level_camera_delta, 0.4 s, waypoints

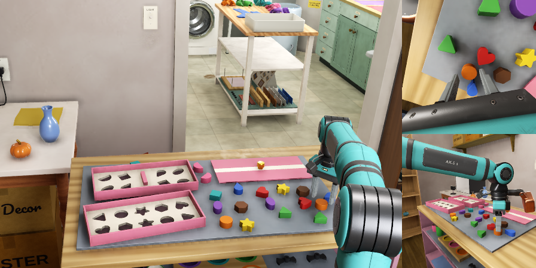R 409 804 1248, 0 100 0, -79 0 62, 47. Base. Camera 852, 2 44 90, 100 -4 0

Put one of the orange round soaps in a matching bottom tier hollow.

R500518500 B500500500
